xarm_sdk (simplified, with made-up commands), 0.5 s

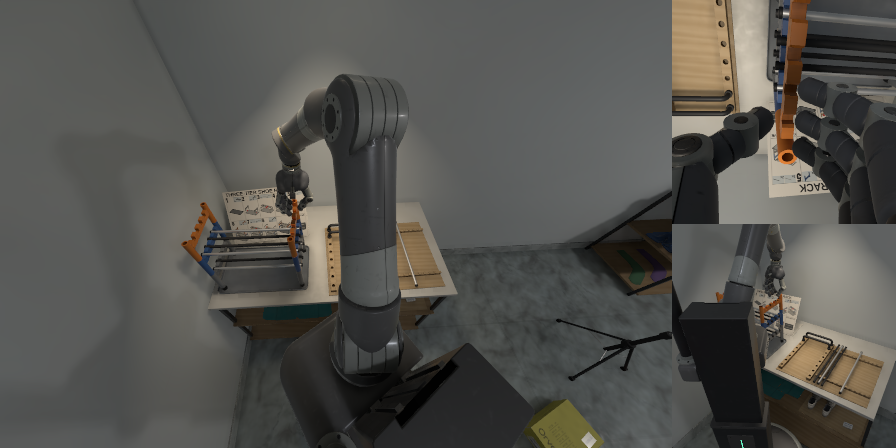R 597 -105 432, 5 7 -100, 50 86 8, 18, tips 0 -21 176, 30 20 178, 0 20 178, -30 20 179. Base. Head -35 50. Camera 3 113 1059, 52 -36 -77, -57 -82 0
arm.set_servo_cartesian([596.5, -104.9, 432.3, 175.4, 0.3, 149.7])
arm.set_gripper_position(102)
arm.move_thumb(0.0, -21.5, 176.1)
arm.move_index(30.3, 20.1, 178.4)
arm.move_middle(0.0, 20.1, 178.3)
arm.move_ring(-30.3, 19.8, 178.6)
base.move(0.0, 0.0, 0.0)
head.move(-34.8, 50.3)

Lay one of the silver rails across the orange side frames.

arm.set_servo_cartesian([542.9, -206.6, 379.0, 175.9, 0.2, 149.7])
arm.set_gripper_position(101)
arm.move_thumb(0.0, -21.4, 176.2)
arm.move_index(30.3, 20.3, 178.4)
arm.move_middle(0.0, 20.2, 178.3)
arm.move_ring(-30.3, 19.7, 178.7)
